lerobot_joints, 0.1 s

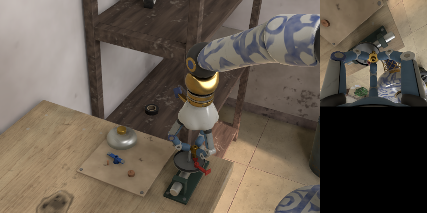R joints -65 29 -63 115 31 55 125, 443 95 86, 0 0 -100, -76 -65 0, 22, tips 0 -20 133, 16 9 133, -16 9 133. Torso joints 531. Camera 16 754 784, 51 -62 -59, -76 -65 3
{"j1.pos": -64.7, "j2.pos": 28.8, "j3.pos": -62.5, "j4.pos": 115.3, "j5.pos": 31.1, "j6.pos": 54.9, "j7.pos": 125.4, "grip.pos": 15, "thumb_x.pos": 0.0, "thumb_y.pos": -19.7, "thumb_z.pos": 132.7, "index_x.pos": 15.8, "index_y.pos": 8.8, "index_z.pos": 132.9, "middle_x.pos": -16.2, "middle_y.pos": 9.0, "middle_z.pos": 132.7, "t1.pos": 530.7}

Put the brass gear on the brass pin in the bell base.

{"j1.pos": -64.3, "j2.pos": 29.0, "j3.pos": -62.2, "j4.pos": 115.4, "j5.pos": 31.4, "j6.pos": 54.6, "j7.pos": 125.1, "grip.pos": 5, "thumb_x.pos": 0.0, "thumb_y.pos": -16.2, "thumb_z.pos": 130.5, "index_x.pos": 10.2, "index_y.pos": 6.1, "index_z.pos": 129.3, "middle_x.pos": -10.7, "middle_y.pos": 6.2, "middle_z.pos": 129.2, "t1.pos": 530.7}
